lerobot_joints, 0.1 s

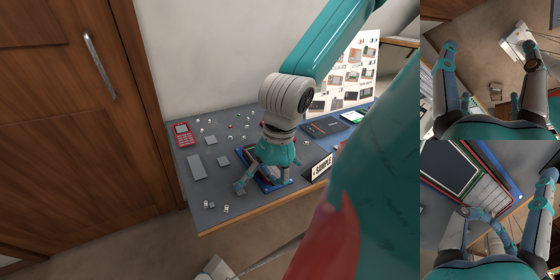R joints 50 71 -106 130 49 -55 -74, 183 -321 828, -15 1 -99, -90 41 14, 2, tips 0 -7 111, 93 0 112, 0 9 111, -91 0 113. L joints 85 54 -58 99 -81 104 -25, 452 199 1199, 0 0 -100, 0 -100 0, 126, tips 0 73 123, 73 0 123, 0 -73 123, -73 0 123. Torso joints 563. Base. Head -45 43. Camera 135 -59 1162, 52 -52 -68, -71 -71 0
{"right_j1.pos": 50.2, "right_j2.pos": 70.6, "right_j3.pos": -106.5, "right_j4.pos": 129.6, "right_j5.pos": 49.2, "right_j6.pos": -55.3, "right_j7.pos": -73.6, "right_grip.pos": 2, "right_thumb_x.pos": 0.0, "right_thumb_y.pos": -7.2, "right_thumb_z.pos": 111.0, "right_index_x.pos": 92.8, "right_index_y.pos": 0.0, "right_index_z.pos": 111.6, "right_middle_x.pos": 0.0, "right_middle_y.pos": 8.5, "right_middle_z.pos": 111.2, "right_ring_x.pos": -91.0, "right_ring_y.pos": 0.0, "right_ring_z.pos": 113.0, "left_j1.pos": 85.0, "left_j2.pos": 54.0, "left_j3.pos": -58.0, "left_j4.pos": 99.3, "left_j5.pos": -81.1, "left_j6.pos": 103.8, "left_j7.pos": -25.4, "left_grip.pos": 100, "left_thumb_x.pos": 0.0, "left_thumb_y.pos": 72.7, "left_thumb_z.pos": 123.1, "left_index_x.pos": 72.8, "left_index_y.pos": 0.0, "left_index_z.pos": 123.1, "left_middle_x.pos": 0.0, "left_middle_y.pos": -72.8, "left_middle_z.pos": 123.1, "left_ring_x.pos": -72.8, "left_ring_y.pos": 0.0, "left_ring_z.pos": 123.1, "t1.pos": 563.1, "forward.pos": 0.0, "left.pos": 0.0, "turn_left.pos": 0.0, "pan.pos": -44.9, "tilt.pos": 43.0}

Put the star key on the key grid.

{"right_j1.pos": 50.4, "right_j2.pos": 70.6, "right_j3.pos": -106.4, "right_j4.pos": 129.2, "right_j5.pos": 49.8, "right_j6.pos": -55.1, "right_j7.pos": -74.1, "right_grip.pos": 0, "right_thumb_x.pos": 0.0, "right_thumb_y.pos": -7.2, "right_thumb_z.pos": 110.3, "right_index_x.pos": 94.4, "right_index_y.pos": 0.0, "right_index_z.pos": 110.1, "right_middle_x.pos": 0.0, "right_middle_y.pos": 7.4, "right_middle_z.pos": 110.4, "right_ring_x.pos": -93.0, "right_ring_y.pos": 0.0, "right_ring_z.pos": 111.5, "left_j1.pos": 85.0, "left_j2.pos": 54.0, "left_j3.pos": -58.0, "left_j4.pos": 99.3, "left_j5.pos": -81.1, "left_j6.pos": 103.8, "left_j7.pos": -25.4, "left_grip.pos": 100, "left_thumb_x.pos": 0.0, "left_thumb_y.pos": 72.7, "left_thumb_z.pos": 123.1, "left_index_x.pos": 72.8, "left_index_y.pos": 0.0, "left_index_z.pos": 123.1, "left_middle_x.pos": 0.0, "left_middle_y.pos": -72.8, "left_middle_z.pos": 123.1, "left_ring_x.pos": -72.8, "left_ring_y.pos": 0.0, "left_ring_z.pos": 123.1, "t1.pos": 563.1, "forward.pos": 0.1, "left.pos": 0.0, "turn_left.pos": 0.0, "pan.pos": -44.9, "tilt.pos": 43.0}
